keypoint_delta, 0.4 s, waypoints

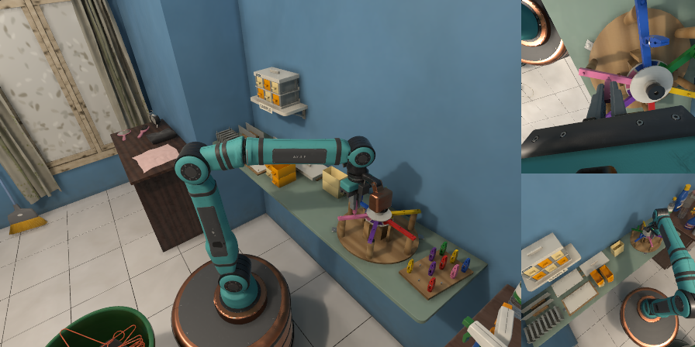R 268 710 817, 0 100 0, 90 0 44, 9. Base. Camera 1718, -6 55 84, 99 11 0

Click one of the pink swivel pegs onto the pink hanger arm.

R500506502508500504492500496 B500500500
